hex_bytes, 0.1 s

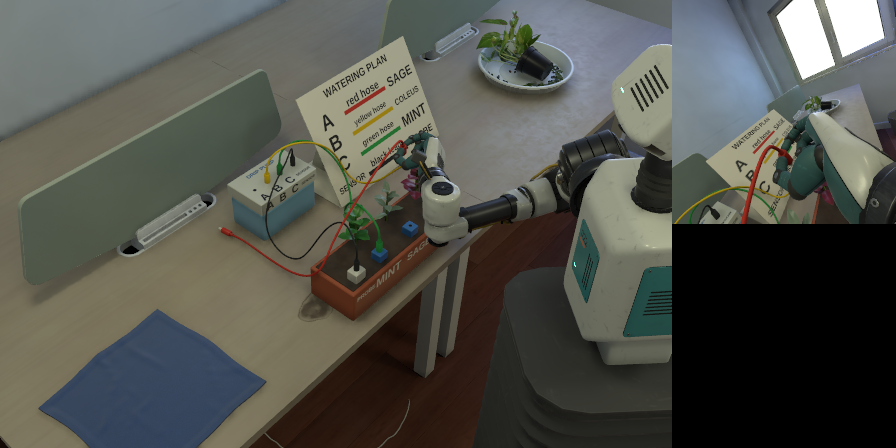R 142 1017 1362, -64 33 70, 63 -30 72, 4, tips 18 33 107, 19 57 110, 6 46 63, -10 43 56, -22 42 51. Base. Camera 1296, 0 68 74, 100 0 0

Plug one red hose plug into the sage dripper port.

7BC7C47E685A7DA827FFF800800800800800800800800800800800800800800800800800800
